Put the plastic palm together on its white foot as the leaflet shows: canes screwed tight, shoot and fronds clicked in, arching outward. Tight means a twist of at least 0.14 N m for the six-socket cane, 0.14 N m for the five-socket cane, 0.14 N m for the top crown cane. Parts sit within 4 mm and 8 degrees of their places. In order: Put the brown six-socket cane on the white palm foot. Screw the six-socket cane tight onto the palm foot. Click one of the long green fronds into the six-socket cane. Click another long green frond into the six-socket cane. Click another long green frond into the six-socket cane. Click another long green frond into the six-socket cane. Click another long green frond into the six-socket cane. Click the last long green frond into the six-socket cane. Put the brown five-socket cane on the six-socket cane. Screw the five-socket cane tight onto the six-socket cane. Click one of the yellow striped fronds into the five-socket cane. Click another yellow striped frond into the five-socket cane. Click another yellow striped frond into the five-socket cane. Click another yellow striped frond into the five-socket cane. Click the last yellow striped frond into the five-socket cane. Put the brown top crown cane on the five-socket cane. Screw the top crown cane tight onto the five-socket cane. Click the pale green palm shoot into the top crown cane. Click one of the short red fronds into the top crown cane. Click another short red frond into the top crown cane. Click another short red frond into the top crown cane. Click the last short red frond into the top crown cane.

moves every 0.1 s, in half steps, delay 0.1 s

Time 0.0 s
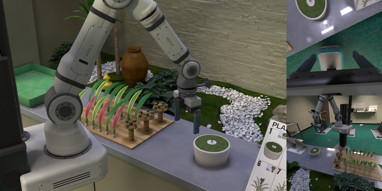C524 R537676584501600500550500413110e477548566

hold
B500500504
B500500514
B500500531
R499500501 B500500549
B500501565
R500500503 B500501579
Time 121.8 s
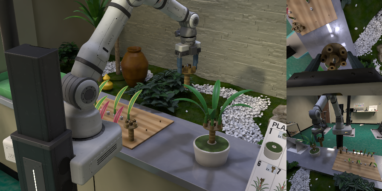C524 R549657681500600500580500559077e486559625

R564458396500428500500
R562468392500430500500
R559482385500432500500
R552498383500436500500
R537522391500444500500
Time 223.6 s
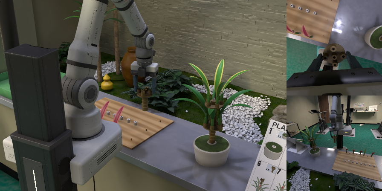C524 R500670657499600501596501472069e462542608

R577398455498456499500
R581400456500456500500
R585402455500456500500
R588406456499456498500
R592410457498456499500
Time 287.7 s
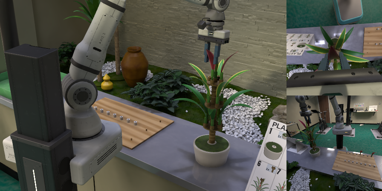C524 R563628623494599491421500562029e482547596

R500512500
R500512500
R500512500
R500510500
R500512500
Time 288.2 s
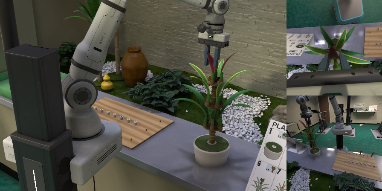C524 R563631623494599492421501562029e483547597

R500516500501500502500
R500520500
R501524502
R501528502
R502502501500500500500
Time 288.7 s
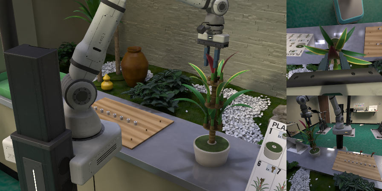C524 R563632622495600492421501562029e483547597

R502502501501500502500
hold
hold
hold
hold
R501498502
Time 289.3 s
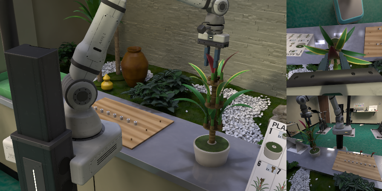C524 R563632623494599492421501562029e483547596

R501494502
R501492502
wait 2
R500498500
R500500500
R501502502
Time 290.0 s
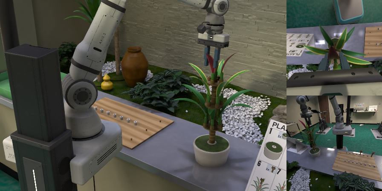C524 R563632623494599492421501562029e483547597

R501502502
hold
hold
R501502502501500502517
hold
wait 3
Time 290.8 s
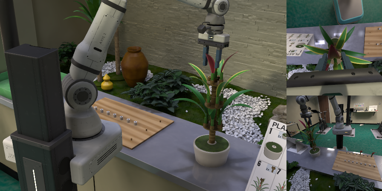C524 R563632623494599492421500562045e483547597

hold
R499490498
R499470498
R500444500
R500420500
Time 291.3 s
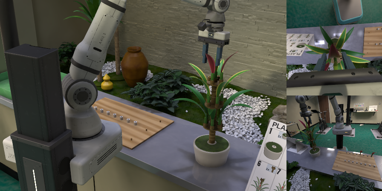C524 R563628623494599492421500562046e483547596

R497414503500498500493
R493424504500496500500
R477452514500490500500
R454484531500480500500
R428512548500468500500
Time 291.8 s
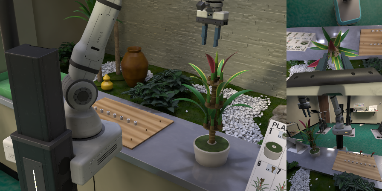C524 R560610625494599492418500557039e478544595

R409532561502458499500
R398544568502450499500
R396548569502444501500
R398552568502440501500
R400554568504438501500
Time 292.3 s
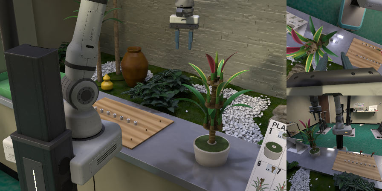C524 R535620642499600491402500518039e463540596

R400556566504434501500
R401556565502432501500
R404558567502430501500
R404560569505428503500
R404560567503426503500
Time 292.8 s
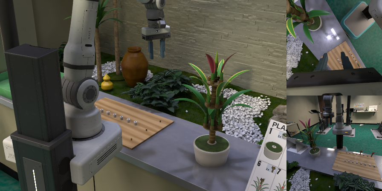C524 R509635659504600493409500458039e454538597

R403560565503426503500
R404562567503426503500
R406562566503426503500
R405564564503426503500
R405564564503428503500
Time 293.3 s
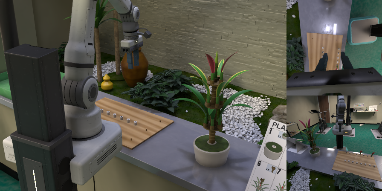C524 R484651677505600498456500410039e452540606

R403566565501428504500
R404566567501430504500
R404568567501430504500
R405570564501432504500
R405572564499436504500
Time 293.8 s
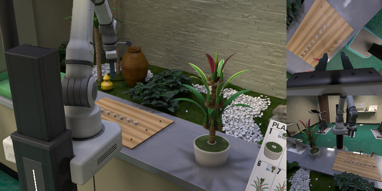C524 R458669693503600500519500402039e447546624

R406574566499438504500
R409576563501442504500
R413576560501448504500
R423572552501456502500
R439566543501466502500
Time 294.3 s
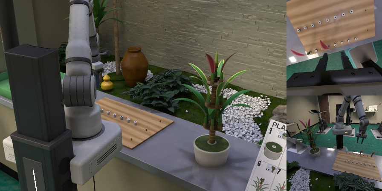C524 R435688709501600500565500424039e438559645

R458552530501476502500
R476538519501484502500
R488524509500490500500
R497512503
hold
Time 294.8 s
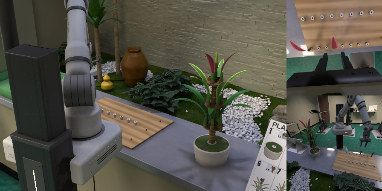C524 R426699715500600500578499437039e432569655

hold
hold
R500512500
R500528500
R500550500501500502500
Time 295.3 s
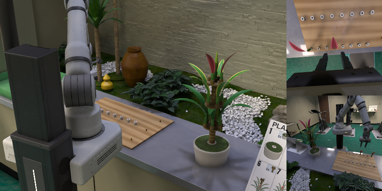C524 R427701715500600500578500437039e432570656

R500566500
R502568499
R500560500
R500548500
R499538498
